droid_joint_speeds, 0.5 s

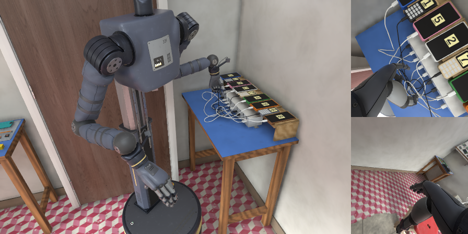R joints -28 13 17 131 28 -70 -14, 341 -300 169, 0 0 -100, 99 17 0, 96, tips 15 -12 123, 21 106 124, 4 106 125, -13 107 122, -28 104 102. L joints -34 0 66 116 37 -88 93, 130 523 134, 65 -24 -72, 57 -47 67, 44, tips 15 -16 124, 29 -110 121, 5 -40 64, -10 -37 59, -22 -37 57. Torso joints 887. Base. Camera 752 -672 830, -55 64 -54, 78 62 -5

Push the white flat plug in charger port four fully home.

[0.00, 0.00, 0.00, 0.00, 0.00, 0.00, 0.00, 0.00, 0.000, 0.000, 0.000, 0.000, 0.000, 0.000, 0.000, 0.000, 0.000, 0.000, 0.000, 0.000, 0.000, 0.000, 0.000, 0.03, 0.00, -0.03, -0.05, -0.03, 0.03, -0.01, 0.54, 0.000, 0.000, 0.000, 0.000, 0.000, 0.000, 0.000, 0.000, 0.000, 0.000, 0.000, 0.000, 0.000, 0.000, 0.000, 0.000, 0.000, 0.000, 0.000]
